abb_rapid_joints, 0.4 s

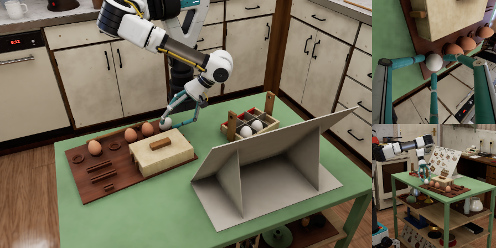R joints 115 33 -125 96 -84 104 6, 466 -284 45, -26 -59 -76, -55 -56 62, 48, tips 0 -31 200, 26 15 200, -26 15 199. Torso joints 254. Base. Camera 1342 -627 737, -72 34 -60, 45 89 -3
MoveAbsJ [115.0,33.3,-125.3,96.1,-84.1,103.6,6.2], vmax, fine, tool0;
g_MoveTo 48.1;
Set_thumb [0.0,-30.6,199.8];
Set_index [26.2,15.4,199.8];
Set_middle [-26.3,15.2,199.5];
Set_torso [254.0];
Set_base [0.0,0.0,0.0];

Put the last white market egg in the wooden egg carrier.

g_MoveTo 18.0;
Set_thumb [0.0,-13.7,199.8];
Set_index [11.6,7.2,199.8];
Set_middle [-13.6,7.7,199.5];
Set_base [0.0,0.1,0.0];
